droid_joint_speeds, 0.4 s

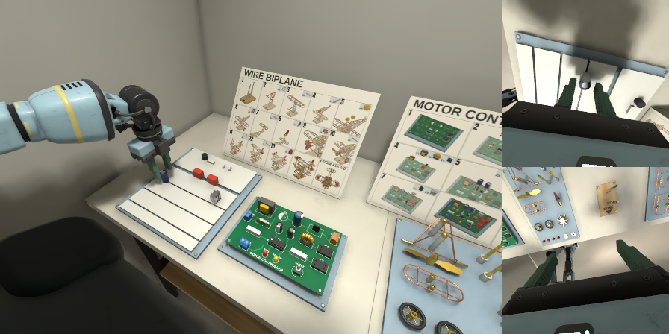R joints 11 128 28 104 128 -90 28, 413 -384 324, 0 0 -100, 0 -100 0, 110. L joints 111 77 -96 91 -91 81 -75, 461 524 45, 1 0 -100, 100 1 1, 34. Torso joints 432. Base. Head 31 41. Camera 172 44 492, 64 39 -66, 52 -85 0

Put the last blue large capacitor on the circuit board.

[0.00, 0.00, 0.00, 0.00, 0.00, 0.00, 0.00, 0.00, -0.07, -0.01, -0.02, -0.02, -0.02, -0.09, 0.00, 0.70, 0.000, 0.000, 0.000, 0.000, 0.00, 0.00]
